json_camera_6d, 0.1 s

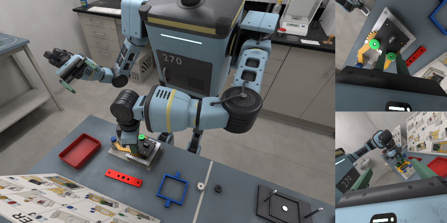R -329 -126 683, 73 53 -44, -65 74 -19, 110. L -123 130 648, -2 71 70, 4 70 -71, 28. Base. Camera 618, 1 -72 -70
{"right": {"position": [-0.329, -0.126, 0.683], "rotation": [-0.224, -0.422, -0.879, -0.650, 0.736, -0.188], "gripper": 0.110}, "left": {"position": [-0.123, 0.130, 0.648], "rotation": [0.999, -0.014, 0.040, 0.038, 0.701, -0.712], "gripper": 0.028}, "base": [0.000, 0.000, 0.000]}

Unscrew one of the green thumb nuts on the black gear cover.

{"right": {"position": [-0.329, -0.126, 0.683], "rotation": [-0.224, -0.422, -0.878, -0.650, 0.736, -0.188], "gripper": 0.110}, "left": {"position": [-0.123, 0.130, 0.648], "rotation": [0.999, -0.014, 0.040, 0.038, 0.701, -0.712], "gripper": 0.000}, "base": [0.000, 0.000, 0.000]}
